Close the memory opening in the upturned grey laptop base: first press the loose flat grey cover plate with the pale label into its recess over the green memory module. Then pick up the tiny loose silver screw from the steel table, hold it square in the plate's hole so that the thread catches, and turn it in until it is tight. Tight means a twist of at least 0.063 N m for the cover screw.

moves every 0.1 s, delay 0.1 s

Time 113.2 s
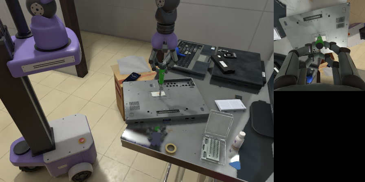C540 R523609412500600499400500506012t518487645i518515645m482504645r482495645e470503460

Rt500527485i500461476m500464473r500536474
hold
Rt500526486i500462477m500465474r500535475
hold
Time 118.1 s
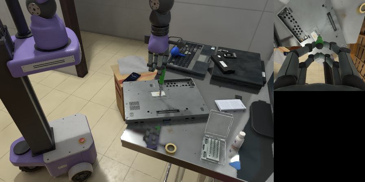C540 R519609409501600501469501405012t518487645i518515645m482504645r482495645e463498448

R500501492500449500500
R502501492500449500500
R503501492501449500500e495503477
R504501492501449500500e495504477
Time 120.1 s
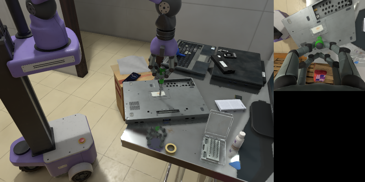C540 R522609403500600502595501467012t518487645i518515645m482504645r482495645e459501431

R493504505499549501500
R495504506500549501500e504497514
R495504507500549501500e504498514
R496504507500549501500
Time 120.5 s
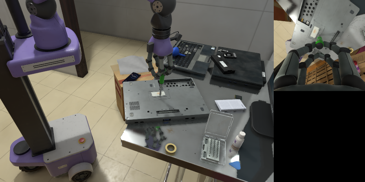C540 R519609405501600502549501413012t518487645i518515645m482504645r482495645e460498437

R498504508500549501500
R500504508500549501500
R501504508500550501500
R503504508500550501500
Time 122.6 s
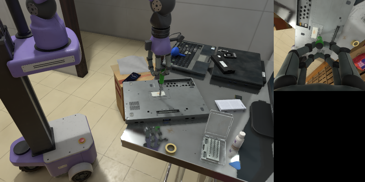C540 R519609406500600502545501411012t518487645i518515645m482504645r482495645e461498439

R505500494501453499500
R507500496501453500500
R507500497500452500500
R507500499500452500500
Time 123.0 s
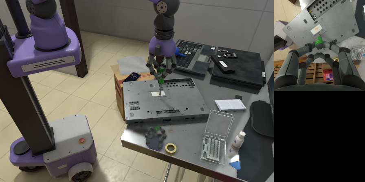C540 R521609403499600502593501464012t518487645i518515645m482504645r482495645e459500431

R508500500500452500500
R508500501500452500500
R507500503500453499500
R506500504500453499500
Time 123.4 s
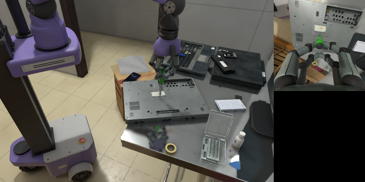C540 R525609403498600501593501536012t518487645i518515645m482504645r482495645e459503426

R506500505500452500500t500533479i501453464
R505500506500452500500i501453464
R503500507500452500500i501453464
R502500508500452500500i501453464
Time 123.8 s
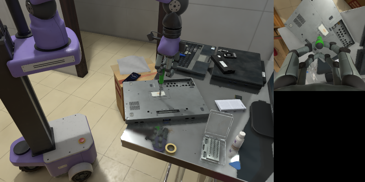C540 R527609405499600500546501589012t518487645i518515645m482504645r482495645e458504422

R501500508500453500500i501453464
R499500508500453500500i501453464e493503488
R498500507500456500500i501453464
R499502504500472500500i501453464
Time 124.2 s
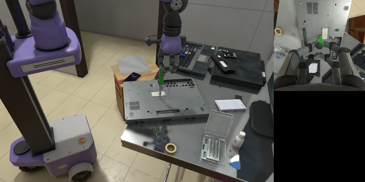C540 R528609409499600499475501597012t518487645i518515645m482504645r482495645e456506418

R500504501500494500500i501453464
R500504497501519500500i501453464
R501504494501539500500i501453464
R501504492500548500500i501453464
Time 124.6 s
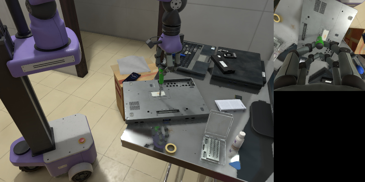C540 R528609409499600499463501593012t518487645i518515645m482504645r482495645e456506417

R500504492500549500500i501453464
R497503492500549500500i501453464
R496503492500550500500i501453464
R496504493500550500500i501453464
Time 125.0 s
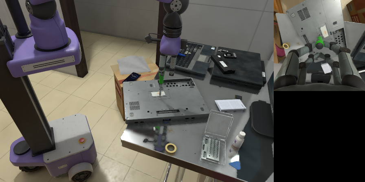C540 R527609406498600500533501595012t518487645i518515645m482504645r482495645e458505421

R495504494500549500500i501453464
R493503495500550500500i501453464
R492503497499550500500i501453464
R492504498499549500500i501453464
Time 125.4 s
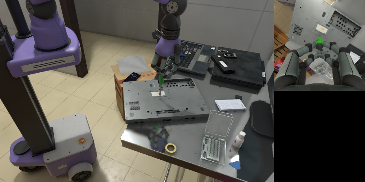C540 R525609403498600501588501548012t518487645i518515645m482504645r482495645e459503425

R492503499500549500500i501453464
R492503501500550500500i501453464
R492503502499550500500i501453464e501495512
R493503504499550501500i501453464
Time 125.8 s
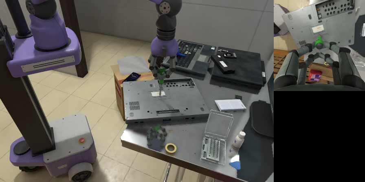C540 R522609403500600502597501478012t518487645i518515645m482504645r482495645e460500431

R493503504500550501500i501453464
R495503506500549500500i501453464
R496503507500549500500i501453464
R497503508500550501500i501453464
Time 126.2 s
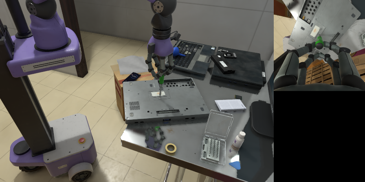C540 R519609405501600502558501418012t518487645i518515645m482504645r482495645e460498437

R498503508500550501500i501453464
R500503508500550501500i501453464
R502503508500549501500i501453464
R503503508500549501500i501453464
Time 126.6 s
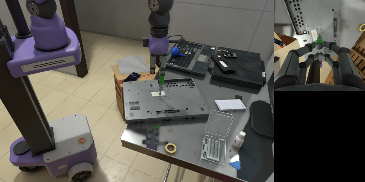C540 R518609408502600501488502401012t518487645i518515645m482504645r482495645e462497445

R503503506500546501500i501453464
R502503504500529501500i501453464
R501503502500511501500i501453464
R500503500
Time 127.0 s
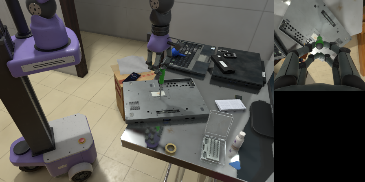C540 R520609411502600500435501424012t518487645i518515645m482504645r482495645e465499452

hold
R500504500
R500507500501502500500
R501509500
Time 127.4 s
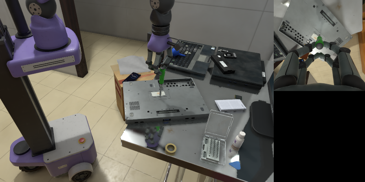C540 R520609411502600500433501426012t518487645i518515645m482504645r482495645e465499452

R500509500500502501500
R500509501500503501500i500453466
R500509502501509501500
R501510502502516502500
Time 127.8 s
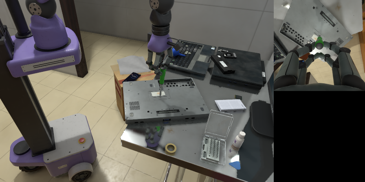C540 R520610411503600499431501428012t518487645i518515645m482504645r482495645e465499453

R502510503502519502500
R502510502501520502500
R501509503501520501500
R502509502501520501500
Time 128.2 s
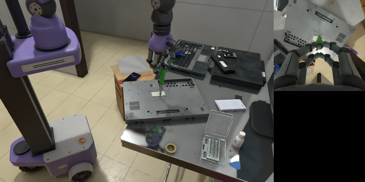C540 R521610411503600499414501449012t517487645i518515644m482504645r482495645e467500455

R502510502502520502500
R502510502502520502500
R502509502501520501500
R503509502502520501500
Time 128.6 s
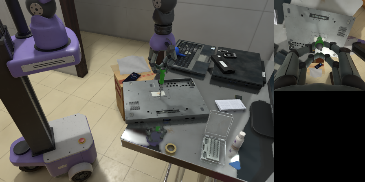C540 R522610412502600498403502474012t517487645i518515644m482504645r482495645e469502458

R503510501502519501500
R503510501502519501500
R502510501502520501500
R502510501501520501500
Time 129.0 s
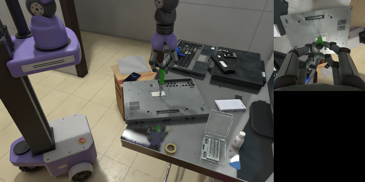C540 R524610412502600498400502502012t517487645i518515644m482504645r482495645e471504461

R503511501501520501500
R503511500502518500500
R501510500502512500500
R500510501
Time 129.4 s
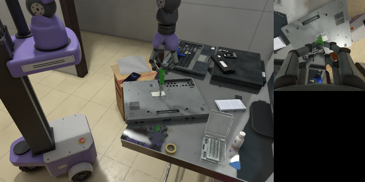C540 R525610411501600498404502527012t517487645i518515644m482504645r482495645e472506463

hold
hold
hold
R500506501t501532480i500454469m500458464r500542465
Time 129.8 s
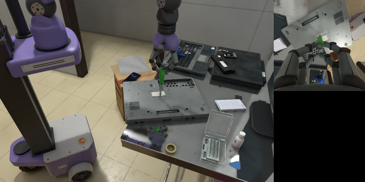C540 R525610412501600497404502529012t517487645i518515644m482504645r482495645e473506464

R499500501502500500500t501530482i500457472m500460467r500540468
R499492501502498500500t501529484i500458474m500461470r500539471
R499484501501493500500t501528484i500459475m500463471r500538472
R500479504499477499500t500527485i500460475m500463472r500537473
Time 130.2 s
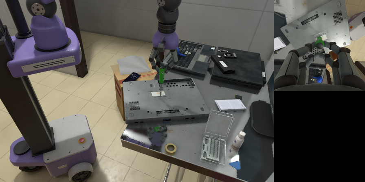C540 R525607412500600499403501526012t518487645i518515645m482504645r482495645e472506463

R502481510498462498500i500461476m500464473r500536474
R504488516496456498500t500526486m500465474
R507493519495455497500i500462477r500535475
R508496519494455497500m500465475
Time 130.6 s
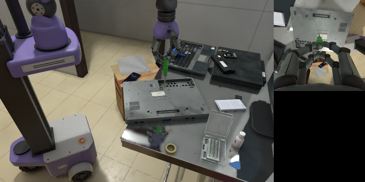C540 R526601417504600496405503470013t518487645i518515645m482504645r482495645e466499464

R508497516494455497500
R508498514494455497500
R509498512494455497500
R510499512491455499500
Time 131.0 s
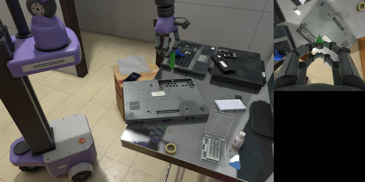C540 R530600424513599493446501416013t518487645i518515645m482504645r482495645e460494463

R511500513489455500500
R512501514488455501500
R511501511488456500500
R512501510488456500500t500525486m500466475r500534476
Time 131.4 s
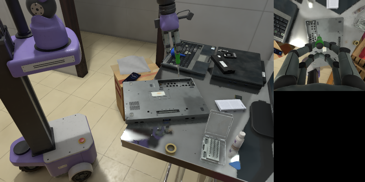C540 R535600430520597488511485402013t518487645i518515646m482504645r482495645e458492462

R513501509487456501500
R513502509487456501500
R514503509487457501500
R518502513485458504500
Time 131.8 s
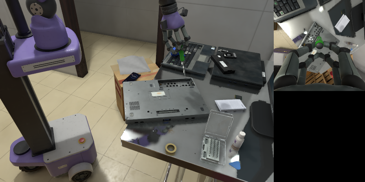C540 R541601434528595485569469435013t518487645i518515645m482504645r482495645e458492460

R522502519481459507500
R523504523479460508500
R522505523478461507500e514512517
R520506523478461507500
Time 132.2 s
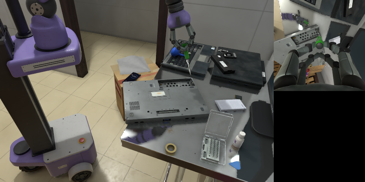C540 R550602442531592476595468498013t518487645i518515645m482504645r482495645e463496463

R518507523478461508500
R515509522478461508500
R513510520480463507500t500525487i501462477
R509514515485472505500i501462477
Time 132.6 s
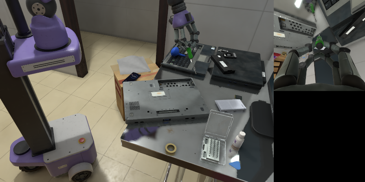C540 R558605451538587467579489560013t518487645i518515645m482504645r482495645e467501471

R507517510491483503500i501462477
R503519505496493501500i501462477
R501519501i501462477
R500517500i501462477
